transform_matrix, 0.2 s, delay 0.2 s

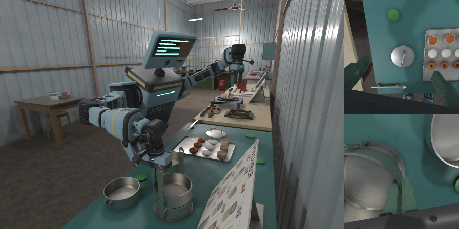R 528 -467 86, 1 1 -100, -98 -18 -1, 4. L 498 306 372, 0 0 -100, 0 -100 0, 110. Base. Camera 986 -897 534, -63 72 -28, 76 65 -3
right matrix: 0.183 -0.983 0.008 0.528 -0.983 -0.182 0.010 -0.467 -0.009 -0.010 -1.000 0.086; gripper: 0.004
left matrix: 1.000 0.000 0.003 0.498 0.000 -1.000 0.003 0.306 0.003 -0.003 -1.000 0.372; gripper: 0.110
base: 0.000 0.000 0.000

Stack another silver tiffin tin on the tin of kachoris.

right matrix: 0.185 -0.983 0.008 0.529 -0.983 -0.185 0.013 -0.469 -0.011 -0.011 -1.000 0.085; gripper: 0.019
